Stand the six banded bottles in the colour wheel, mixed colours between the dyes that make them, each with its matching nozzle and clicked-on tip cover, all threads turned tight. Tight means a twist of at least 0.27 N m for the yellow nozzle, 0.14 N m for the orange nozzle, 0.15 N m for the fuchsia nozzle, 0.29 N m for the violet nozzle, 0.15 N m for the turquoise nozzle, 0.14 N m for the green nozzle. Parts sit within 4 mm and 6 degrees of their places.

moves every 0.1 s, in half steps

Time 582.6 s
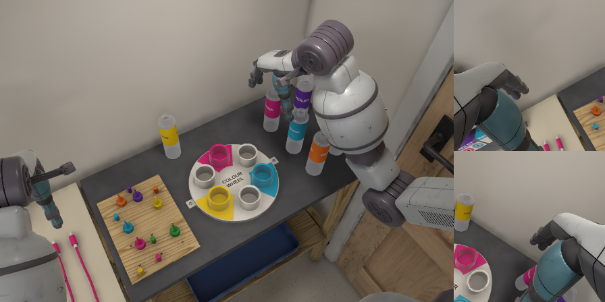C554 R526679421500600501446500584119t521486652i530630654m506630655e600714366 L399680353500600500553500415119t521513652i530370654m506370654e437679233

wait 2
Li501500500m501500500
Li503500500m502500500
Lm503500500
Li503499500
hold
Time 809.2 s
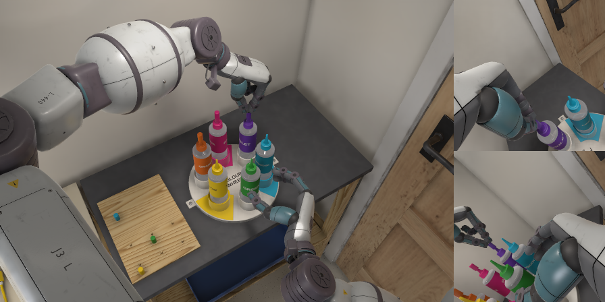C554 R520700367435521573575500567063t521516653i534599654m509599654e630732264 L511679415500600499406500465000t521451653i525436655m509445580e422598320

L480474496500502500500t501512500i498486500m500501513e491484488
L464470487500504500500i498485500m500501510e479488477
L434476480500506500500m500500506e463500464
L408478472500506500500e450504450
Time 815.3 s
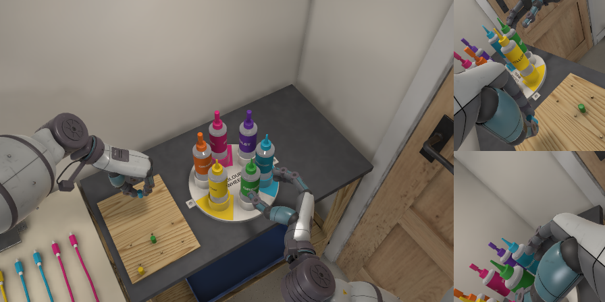C554 R521700367435521573575500567063t521516653i534599654m509599654e630732264 L443710375499600499402499482000t522456653i525428655m509445579e389616273

L602420531e516468538
L604422532e518468542
L603426529e521470546
L603424532e524464547
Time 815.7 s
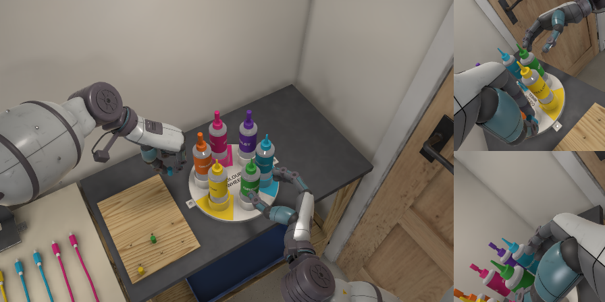C554 R520700367435521573575500567063t521516653i534599654m509599654e630732264 L464694381499600500402499481000t522456653i525428655m509445579e393609281

L604428532e531460556
L605430533e534462558
L605440533e538468560
L604452532e541472562
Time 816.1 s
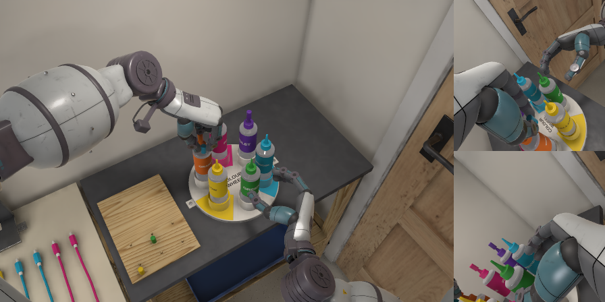C554 R520700367435521573575500567063t521516653i534599654m509599654e629732264 L485680388499600499402499481000t522456653i525428655m509445579e399601293

L606462535e549474568
L612474541e557480575
L614484546e566482580
L606500544e564494574
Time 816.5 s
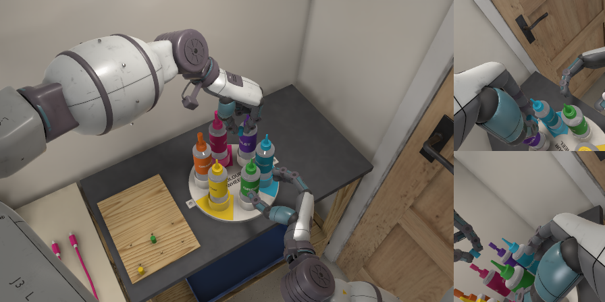C554 R520700367435521573575500567063t521516653i534599654m509599654e629732264 L508676396499600499402499482000t522456653i525428655m509445579e411596308

L584508535e552498556
L554508523501500498500e538500539
L526506510
L509504505
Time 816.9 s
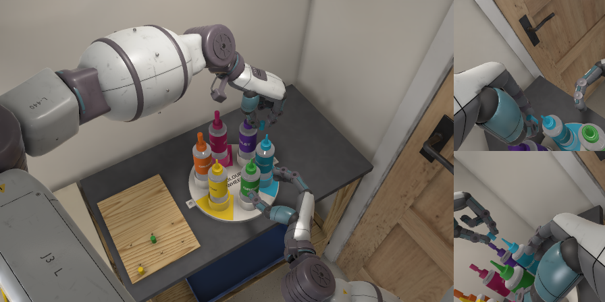C554 R521700367435521573575500567063t521516653i534599654m509599654e630732264 L518677400500600499402500482000t522456653i525428655m509445579e420596317

hold
hold
hold
L507502492
L513504484
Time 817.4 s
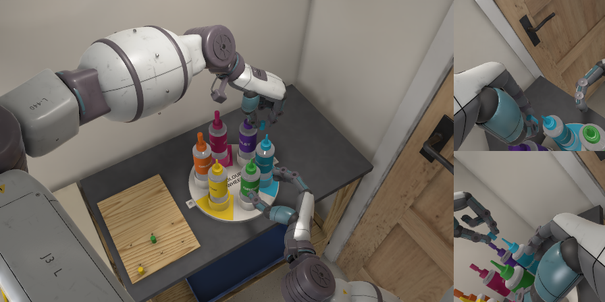C554 R520700367435521573575500567063t521516653i534599654m509599654e630732264 L519677400500600499402500482000t522456653i525428655m509445579e420596317

L514508483
L512512486
L508516490
L504520497
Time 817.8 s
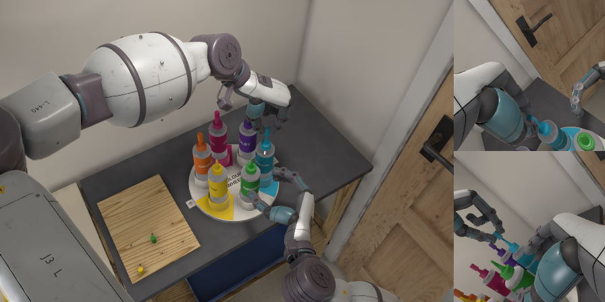C554 R520700367435521573575500567063t521516653i534599654m509599654e630732264 L521679397500600500402500482000t522456653i525428655m509445579e420597317

L500520500
L500516500t502492498i501509497
L500508500t500497499i500503499
Lt500501500i500499500
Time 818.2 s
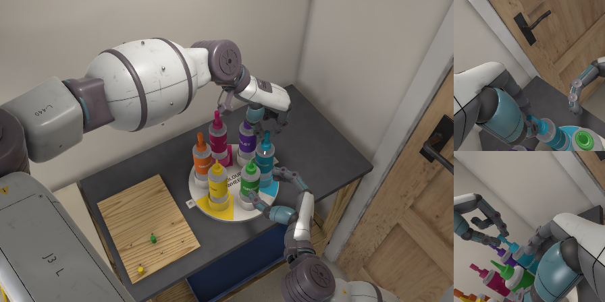C554 R520700367435521573575500567063t521516653i534599654m509599654e630732264 L521683397500600499402500482000t522457653i524428655m509445579e419599318

hold
Lt500501500i500499500
Li500499500
Lt500503500i500497500
